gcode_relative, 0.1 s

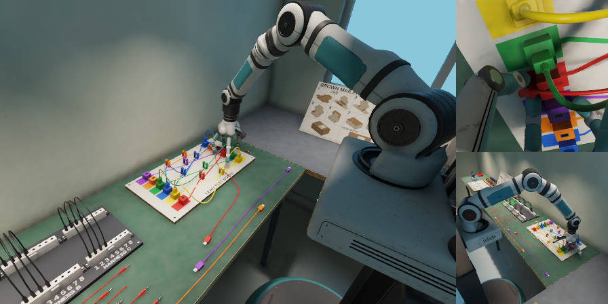R 614 -277 796, 0 0 -100, 97 22 0, 42, tips 0 -17 147, 114 -37 127, 34 46 146, -6 11 147, -111 -36 130. Base. Camera 162 532 1367, 41 -74 -54, -85 -52 7

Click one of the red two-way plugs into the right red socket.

G91 G1 X0.0 Y0.0 Z0.0 A0.0 B0.0 C0.0 S41.5
M100 (thumb) 0.0 1.2 -1.1
M100 (ring) -1.5 -1.3 0.0
